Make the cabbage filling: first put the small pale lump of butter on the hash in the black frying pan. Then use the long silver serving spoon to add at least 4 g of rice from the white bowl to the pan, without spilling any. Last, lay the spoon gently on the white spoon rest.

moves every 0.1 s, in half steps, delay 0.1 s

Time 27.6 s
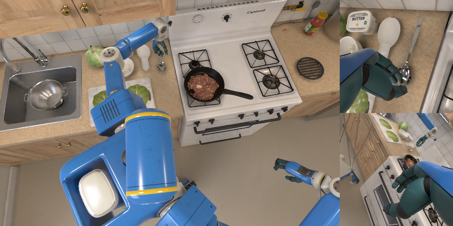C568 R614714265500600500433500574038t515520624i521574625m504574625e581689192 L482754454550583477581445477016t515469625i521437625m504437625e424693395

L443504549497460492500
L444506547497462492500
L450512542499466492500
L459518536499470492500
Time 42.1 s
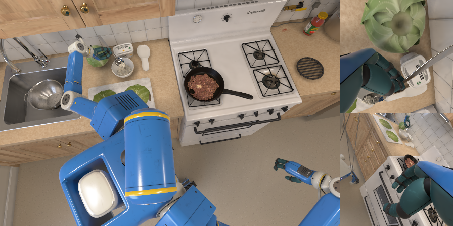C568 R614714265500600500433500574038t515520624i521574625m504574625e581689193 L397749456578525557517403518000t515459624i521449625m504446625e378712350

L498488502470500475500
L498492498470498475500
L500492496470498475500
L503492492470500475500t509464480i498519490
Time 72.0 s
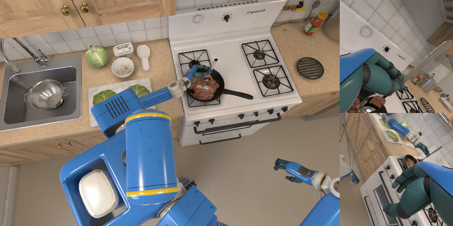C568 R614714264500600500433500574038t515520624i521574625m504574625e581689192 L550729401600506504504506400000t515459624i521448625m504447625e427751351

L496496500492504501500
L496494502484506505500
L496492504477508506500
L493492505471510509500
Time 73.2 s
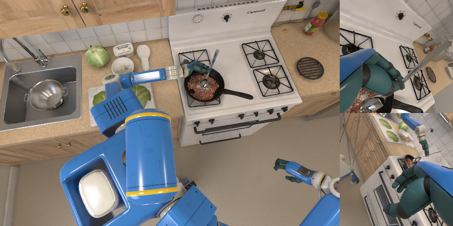C568 R614714264500600500433500574038t515520624i521574625m504574625e581689192 L548729403595519475486452413000t515459624i520448625m503447625e417718383

L485508511478526522500
L485508513478526522500i499523487
L485510513478524524500
L485512513480526524500
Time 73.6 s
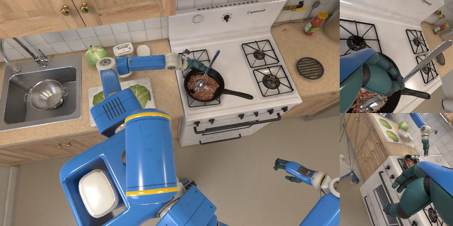C568 R614714264500600500433500574038t515520624i521574625m504574625e581689192 L545731405586527456481436425000t515459624i520448625m503447625e417700391

L483514513484528525500
L479514512486530523500
L477514512488530523500
L477516514488532523500
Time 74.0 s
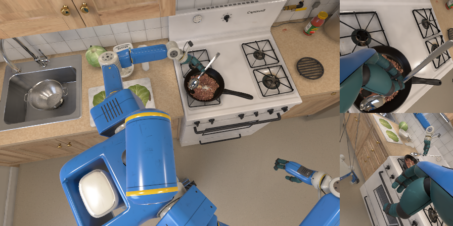C568 R614714265500600500433500574038t515520624i521574625m504574625e581689192 L541735407570534437479425437000t515459624i521448625m503447625e423699393

L477518514490532523500
L474518516492532521500
L470518517494534522500
L468516519496534520500
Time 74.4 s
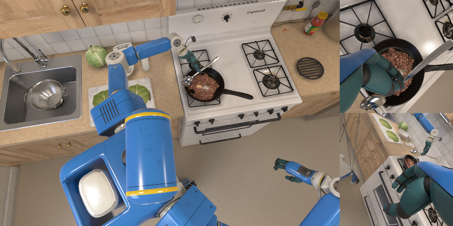C568 R614714265500600500433500574038t515520624i521574625m504574625e581689192 L535739410549538421478418447000t515459624i521448625m503447625e432700395

L466516519498536520500
L464516519498536520500
L462514521498536518500
L460514522501536516500
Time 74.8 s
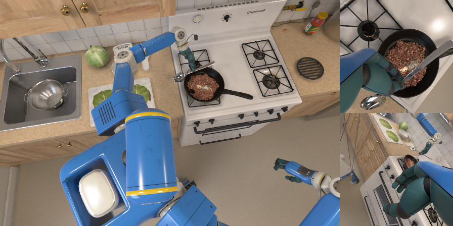C568 R614714265500600500433500574038t515520624i521574625m504574625e581689192 L527743414522541411478414455000t515459624i521448625m503447625e443700397

L458512522503536514500
L454510522503538514500m502512493
L450508524503538512500
L448508525503538510500
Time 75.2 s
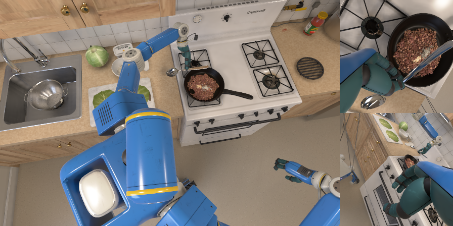C568 R614714265500600500433500574038t515520624i521574625m504574625e581689192 L517747419494542409475412461000t515459624i521448625m506446625e452698397

L445508527503540510500i498522488m498511494
L441506529503540510500
L439506529503540508500
L435506530505540507500t508467481m500514492
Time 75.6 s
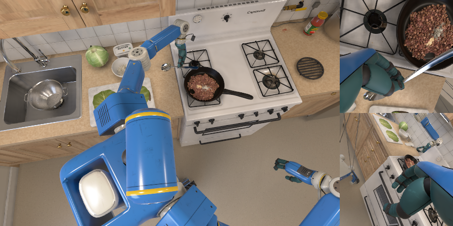C568 R614714265500600500433500574038t515520624i521574625m504574625e581689192 L505749425468542415471410467000t514458624i521449624m505445626e459696397

L431506530506540505500
L427510532504540504500
L423516533504540504500t507466481m496512494
L423520533502540502500
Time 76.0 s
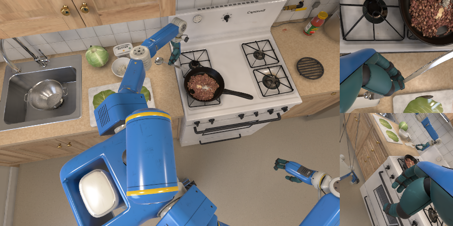C568 R614714265500600500433500574038t515520624i521574625m504574625e581689192 L490751432444543429466410473000t515459624i521449624m509446625e458695398

L418522537502542502500
L416524537502540502500t509466481m501515492
L414524538504540500500
L408524538502540500500
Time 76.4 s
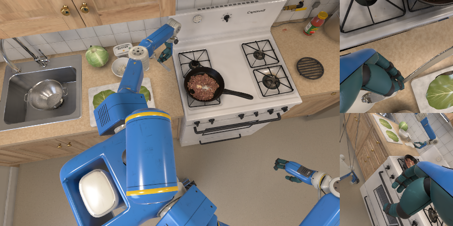C568 R614714265500600500433500574038t515520624i521574625m504574625e581689192 L473757441426542448461410483000t514459624i521449624m502446625e454696398

L408522538502540500500
L414518536502538500500
L427514532502532500500
L448510521500522500500
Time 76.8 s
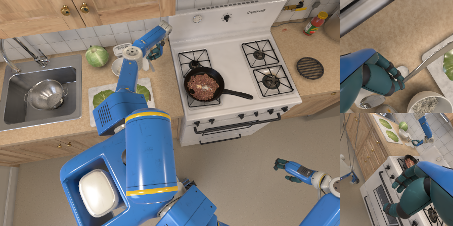C568 R614714265500600500433500574038t515520624i521574625m504574625e581689192 L455761450415543470457410493000t515459624i521448624m502447625e446696398

L465506513500514500500e492494501
L484500505500508500500
hold
L500496496
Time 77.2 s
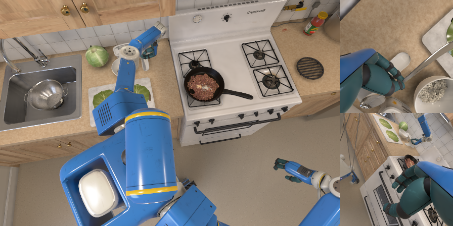C568 R614714265500600500433500574038t515520624i521574625m504574625e581689192 L449763453412543477457410498000t515459624i521448624m502447625e444695398

L500496496502500500500
hold
hold
Lm503514492
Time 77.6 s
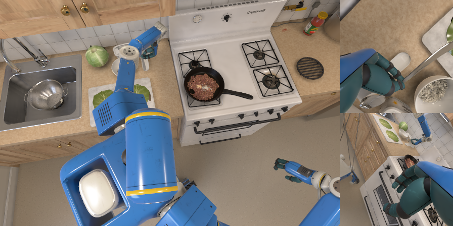C568 R614714265500600500433500574038t515520624i521574625m504574625e581689192 L449763453412543478457410497000t515459624i521448624m502447625e444695398

hold
Lt507466481m501513493
L500496496m496510495
hold
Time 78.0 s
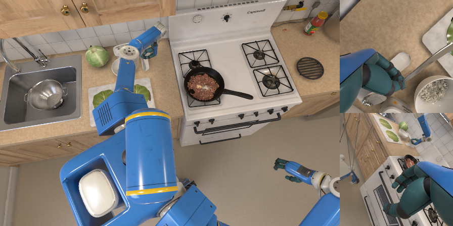C568 R614714265500600500433500574038t515520624i521574625m504574625e581689192 L449763453412543478457410497000t516459624i521449624m507447625e444695398

Lm499512493
Lm501514492
hold
hold
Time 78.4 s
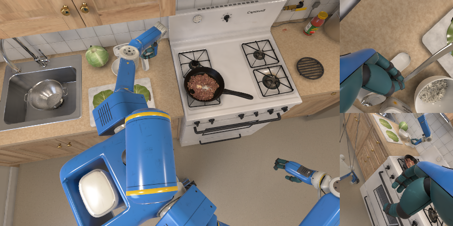C568 R614714265500600500433500574038t515520624i521574625m504574625e581689192 L449763453412543478457410497000t515459624i521448624m504447625e444695398

L500502496
L502508496502498500500
L504520496506498503500
L506528497508498503500
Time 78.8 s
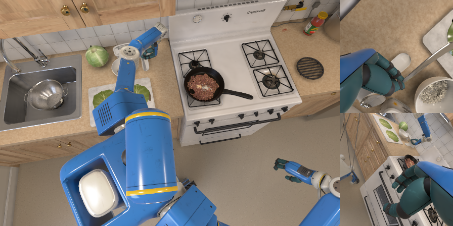C568 R614714265500600500433500574038t515520624i521574625m504574625e581689192 L450765453412543477457410496000t515459624i521448624m503447625e445696398

L509534495508498501500
L507530495510496499500
L505524494513496491500
L501516494513496485500
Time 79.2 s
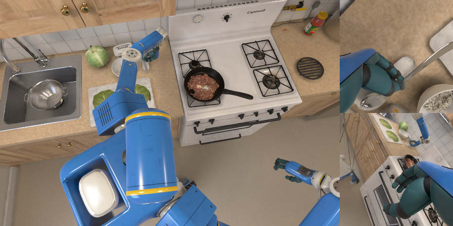C568 R614714265500600500433500574038t515520624i521574625m504574625e581689192 L452772453413544478458410490000t515459624i521448624m503447625e444699397

L495510493516494479500
L495508493516494477500
L495506493516494477500
L497508494516494477500
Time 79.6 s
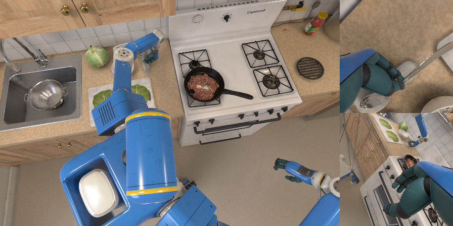C568 R614714265500600500433500574038t515520624i521574625m504574625e581689192 L452776452420557481446418479000t515459624i521448624m503447625e432696396

L496504496512494483500m502514492
L498502496507496489500
L500498496m500512493
Lm496509495
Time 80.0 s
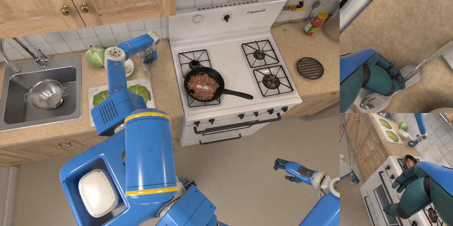C568 R614714265500600500433500574038t515520624i521574625m504574625e581689192 L451777451427567483439426471000t516459624i521448625m509448625e426694395

L500496498500500498500
Lt507465481m500512493
hold
hold
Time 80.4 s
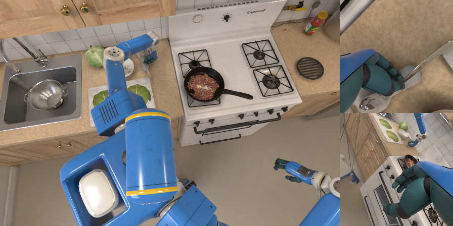C568 R614714265500600500433500574038t515520624i521574625m504574625e581689192 L452777451428567483438427471000t515459624i521448625m505447625e426693395

hold
hold
L498496498500500498500t506473487i498517492m500509495
L498496498503500494500t502490497i499506498m500503499
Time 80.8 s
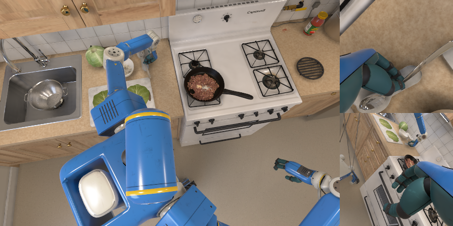C568 R614714265500600500433500574038t515520624i521574625m504574625e581689192 L452777451428568483438427471000t516459624i522448625m505447625e425693395

L498496498503500488500t500501500i499499500m500499500
L496496498503500484500t499503500i499497500m500497500
L496496496504500480500t500504500i500495500m500495500
L496494496504500480500t500511500i500488500m500488500
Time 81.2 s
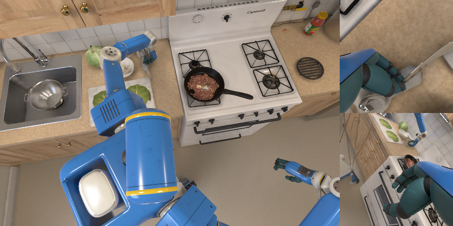C568 R614714265500600500433500574038t515520624i521574625m504574625e581689192 L452778451436575484431434469004t515463624i521445625m505444625e421691394

L496494498504500480500t500511500i500489500m499488500
L496494498504500480500t500506500i500493500m499493500
L498494498504500482500i500498500m499499500
L500492498503500484500
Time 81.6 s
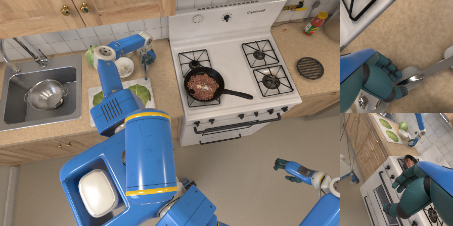C568 R614714265500600500433500574038t515520624i521574625m504574625e581689192 L452777451446583486423445468023t515472624i521434625m504433625e415688392

L506486501503500490500m500501500
L510480499503500494500
L516474499
L518472498
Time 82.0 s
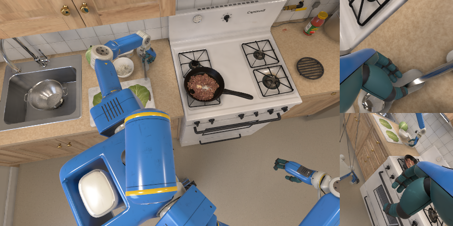C568 R614714265500600500433500574038t515520624i521574625m504574625e581689192 L454774452450586488420449467023t515472624i521434625m504434625e414685392

L525468486
L533464473
L538460459
L541458449
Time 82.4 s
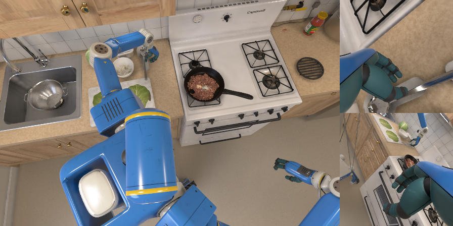C568 R614714265500600500433500574038t515520624i521574625m504574625e581689192 L460768448450586488420449467023t515472624i521434625m504434625e414681392

L538458437
L537458427
L532458416
L528460408
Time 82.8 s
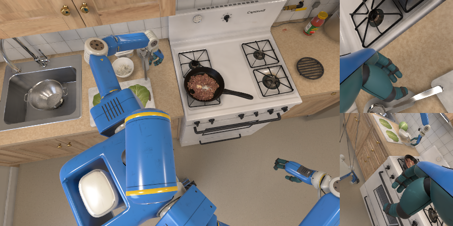C568 R614714265500600500433500574038t515520624i521574625m504574625e581689192 L468760434450586488420449467023t515472624i521434625m504434625e411671390

L527460402
L527462406
L521468426
L513478449
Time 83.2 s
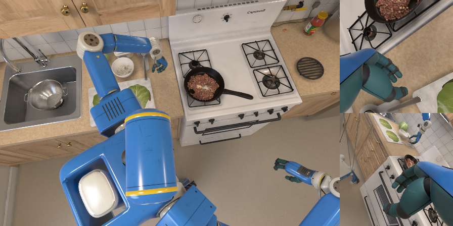C568 R614714264500600500433500574038t515520624i521574625m504574625e581689192 L474753416450586488420449467022t515472624i521434625m504434625e411659387

L506488474
hold
L498498500
hold
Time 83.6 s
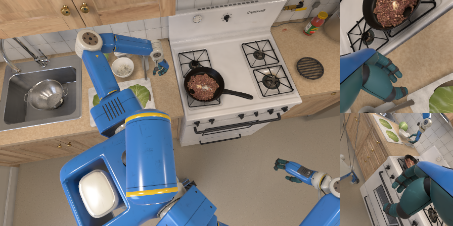C568 R614714265500600500433500574038t515520624i521574625m504574625e581689192 L475752413450586488420449467022t515472624i521434625m504434625e411658387

hold
hold
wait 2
L496498500
hold
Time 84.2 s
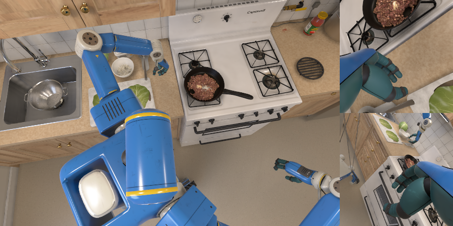C568 R614714265500600500433500574038t515520624i521574625m504574625e581689192 L474752413450586488420449467022t515472624i521434625m504434625e411658387

hold
hold
hold
hold
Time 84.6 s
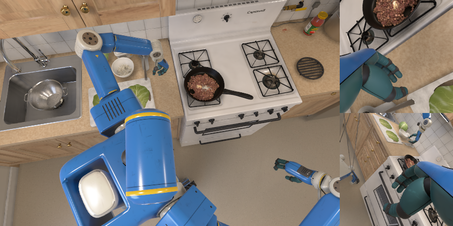C568 R614714265500600500433500574038t515520624i521574625m504574625e581689192 L474752413450586488420449467022t515472624i521434625m504434625e411657387

hold
hold
hold
hold
